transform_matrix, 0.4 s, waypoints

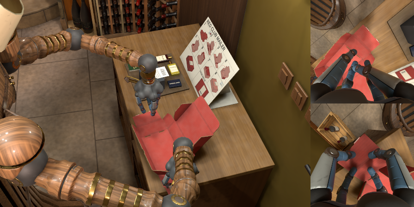R 624 -197 819, 0 0 -100, 1 100 0, 59, tips 0 -41 177, 38 0 176, 0 38 176, -39 0 177. L 625 169 942, 1 -1 -100, -1 100 -1, 0, tips 0 -28 160, 32 -5 190, -1 -36 190, -27 -3 189. Base. Camera 224 -901 2329, 24 59 -77, 93 -38 0
right matrix: -1.000 0.014 0.005 0.624 0.014 1.000 -0.005 -0.197 -0.005 -0.005 -1.000 0.819; gripper: 0.059; thumb: 0.000 -0.041 0.177; index: 0.038 0.000 0.176; middle: 0.000 0.038 0.176; ring: -0.039 0.000 0.177
left matrix: -1.000 -0.011 0.007 0.625 -0.011 1.000 -0.009 0.169 -0.007 -0.009 -1.000 0.942; gripper: 0.000; thumb: 0.000 -0.028 0.160; index: 0.032 -0.005 0.190; middle: -0.001 -0.036 0.190; ring: -0.027 -0.003 0.189
base: 0.000 0.000 0.000

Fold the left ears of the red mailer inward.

right matrix: -1.000 0.013 0.002 0.623 0.013 1.000 0.004 -0.197 -0.002 0.004 -1.000 0.814; gripper: 0.067; thumb: 0.000 -0.043 0.178; index: 0.044 0.000 0.179; middle: 0.000 0.043 0.178; ring: -0.043 0.000 0.179
left matrix: -1.000 0.007 0.001 0.625 0.007 1.000 0.006 0.172 -0.001 0.006 -1.000 0.942; thumb: 0.000 -0.029 0.159; index: 0.032 -0.005 0.189; middle: -0.001 -0.034 0.190; ring: -0.034 -0.004 0.190
